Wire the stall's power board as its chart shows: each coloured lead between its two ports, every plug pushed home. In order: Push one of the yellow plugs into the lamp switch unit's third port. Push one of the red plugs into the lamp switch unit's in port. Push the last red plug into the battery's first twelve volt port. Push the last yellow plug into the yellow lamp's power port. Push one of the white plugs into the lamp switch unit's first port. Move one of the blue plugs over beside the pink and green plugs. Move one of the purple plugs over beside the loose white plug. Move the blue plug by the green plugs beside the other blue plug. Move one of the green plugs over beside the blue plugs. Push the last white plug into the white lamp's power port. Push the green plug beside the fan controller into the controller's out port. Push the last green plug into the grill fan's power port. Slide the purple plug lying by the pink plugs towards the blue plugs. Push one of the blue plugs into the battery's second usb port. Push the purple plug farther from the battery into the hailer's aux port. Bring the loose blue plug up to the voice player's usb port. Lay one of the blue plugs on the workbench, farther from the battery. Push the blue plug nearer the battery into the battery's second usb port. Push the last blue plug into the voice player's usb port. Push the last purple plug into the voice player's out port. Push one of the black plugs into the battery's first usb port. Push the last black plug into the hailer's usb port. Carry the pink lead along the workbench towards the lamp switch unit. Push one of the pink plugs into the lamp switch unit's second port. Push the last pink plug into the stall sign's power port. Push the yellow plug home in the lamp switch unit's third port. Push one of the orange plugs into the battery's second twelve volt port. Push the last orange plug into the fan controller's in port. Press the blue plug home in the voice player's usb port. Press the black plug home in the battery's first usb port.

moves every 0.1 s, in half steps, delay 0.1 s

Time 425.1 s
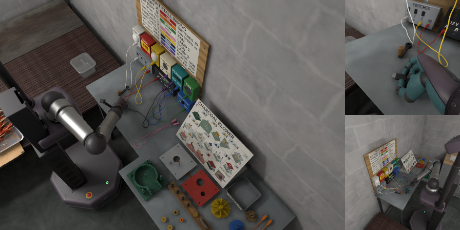C560 R417915499460587530553495584004t519532606i519560607m506543572r490541564l479539558e418821389

R496482500t500512494m500500497l501501498
R497462497500502500500i502487493m500500497r499500497l500500498
R505440491502512499500t499508496i501491495m500500497l500500498
R516428487502524499500t499505497i501494497m500500497r500500497l500500498
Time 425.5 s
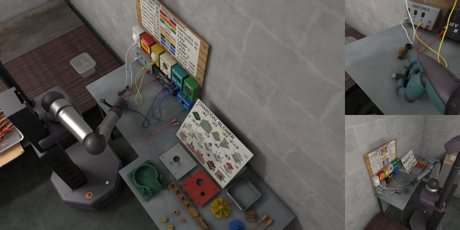C560 R417913499461587530553495584004t519533606i518559608m506543568r490541561l479540555e417820388

R529424481503536501500m500500497l500501498
R536426478503542501500m500500497r500501497l500501498
R542430476503546503500i501493496m500501498
R544432480503548503500i501494497r500501499l500501499
